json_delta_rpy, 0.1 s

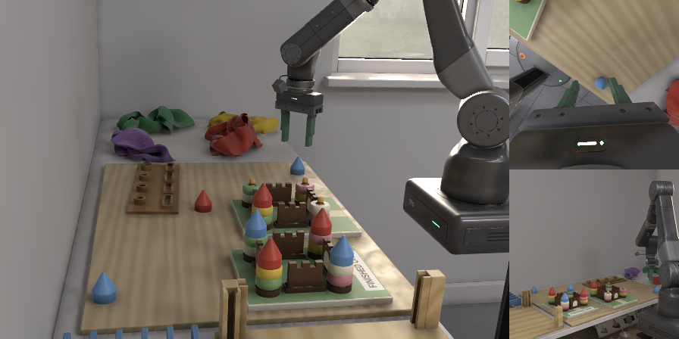R 405 -270 938, 0 1 -100, 71 -70 -1, 58. Base. Camera 796 1190 1339, -18 -93 -31, -98 18 4

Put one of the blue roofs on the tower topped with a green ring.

{"arm": {"position": {"x": -4.5, "y": -11.1, "z": -6.6}}}
